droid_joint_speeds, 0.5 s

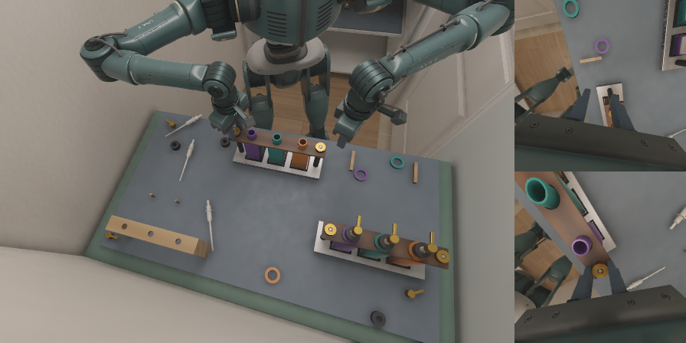R joints 97 64 -94 132 -86 90 21, 335 -232 149, 0 0 -100, 72 -70 0, 27. L joints 103 24 -98 99 102 -86 -64, 439 59 179, 0 1 -100, 68 -73 0, 36. Torso joints 427. Base. Camera 756 -176 783, -40 -2 -91, 16 98 -9

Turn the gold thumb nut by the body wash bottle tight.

[0.06, 0.00, -0.06, 0.01, 0.02, -0.02, 2.23, 0.83, 0.00, 0.00, 0.00, 0.00, 0.00, 0.00, 0.00, 0.67, -0.003, 0.000, 0.000, 0.000]
